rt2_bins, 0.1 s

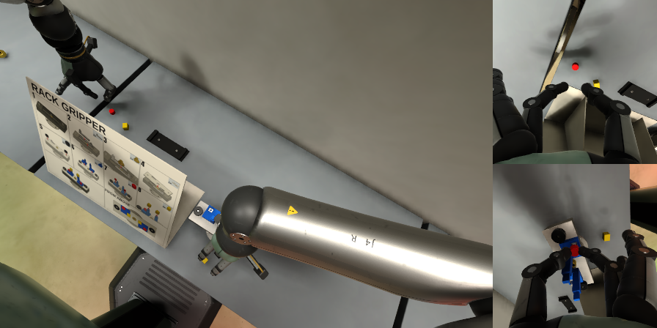R 324 -132 954, 0 0 -100, -97 26 0, 9, tips 0 -14 144, 23 78 145, 0 12 146, -23 78 145. L 471 424 945, -7 -3 -100, 38 -93 0, 19, tips 0 19 145, 23 -102 129, 0 -18 146, -23 -102 129. Base. Camera 274 -121 1582, 37 10 -93, 51 -85 11

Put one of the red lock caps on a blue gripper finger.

0 128 128 127 128 128 128 255 128 128 128 128 128 128 128 128 128 128 128 128 128 128 128 128 128 128 216 128 128 128 128 128 128 128 128 128 128 128 128 128 128 128
